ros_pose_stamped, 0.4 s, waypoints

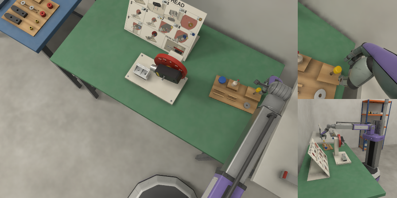R 810 -392 125, -6 4 -100, 85 -53 -7, 40, tips 15 20 122, 24 75 123, 6 75 123, -9 32 78, -18 32 70. Base. Camera 391 129 1201, 27 4 -96, 11 -99 -1
pose: {position: {x: 0.8104, y: -0.3924, z: 0.1250}, orientation: {x: -0.874, y: -0.484, z: 0.015, w: 0.033}}
gripper: {position: 0.0402}
thumb: {thumb_x: 0.0151, thumb_y: 0.0201, thumb_z: 0.1222}
index: {index_x: 0.0237, index_y: 0.0753, index_z: 0.1230}
middle: {middle_x: 0.0061, middle_y: 0.0754, middle_z: 0.1227}
ring: {ring_x: -0.0090, ring_y: 0.0316, ring_z: 0.0783}
little: {little_x: -0.0185, little_y: 0.0322, little_z: 0.0705}
base: {forward: 0.0000, left: 0.0000, turn_left: 0.000}

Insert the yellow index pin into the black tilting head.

pose: {position: {x: 0.8140, y: -0.3844, z: 0.0939}, orientation: {x: -0.872, y: -0.487, z: 0.024, w: 0.025}}
gripper: {position: 0.0405}
thumb: {thumb_x: 0.0152, thumb_y: 0.0199, thumb_z: 0.1222}
index: {index_x: 0.0237, index_y: 0.0748, index_z: 0.1230}
middle: {middle_x: 0.0069, middle_y: 0.0754, middle_z: 0.1227}
ring: {ring_x: -0.0094, ring_y: 0.0314, ring_z: 0.0781}
little: {little_x: -0.0177, little_y: 0.0327, little_z: 0.0707}
